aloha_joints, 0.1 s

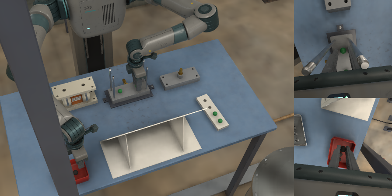R joints 105 29 -117 57 -68 81 109, 774 -318 969, 0 0 -100, 100 7 0, 18. L joints 104 23 -106 123 96 -78 6, 459 64 932, 0 5 -100, 100 -3 0, 35. Torso joints 672. Base. Camera 1532 -394 2420, -53 26 -81, 39 92 3
[1.820, 0.401, -1.844, 2.154, 1.677, -1.354, 0.109, 0.27, 1.828, 0.505, -2.044, 0.993, -1.192, 1.414, 1.909, 0.14, 0.672, 0.000, 0.000, 0.000]

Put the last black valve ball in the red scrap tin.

[1.839, 0.407, -1.829, 2.154, 1.704, -1.365, 0.099, 0.27, 1.814, 0.503, -2.048, 0.995, -1.194, 1.397, 1.939, 0.08, 0.672, 0.000, 0.000, 0.000]
